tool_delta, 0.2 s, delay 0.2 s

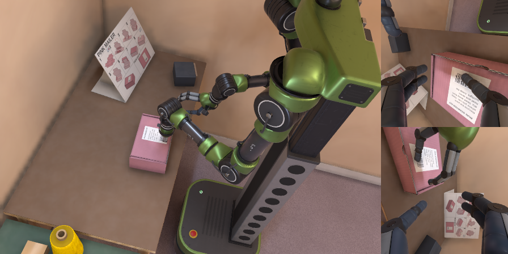R 140 1166 1012, -84 53 12, -53 -85 8, 66, tips 0 -43 146, 12 41 147, -12 40 147. L 78 1252 952, 8 79 61, -11 61 -78, 64, tips 0 41 145, 12 -41 147, -12 -40 146. Base. Camera 1372, 11 79 61, 99 -14 0

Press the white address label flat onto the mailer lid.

R459544490500500500501t500500500i500500500m500500500 L499474455503498501502t500502500i500499500m500500500
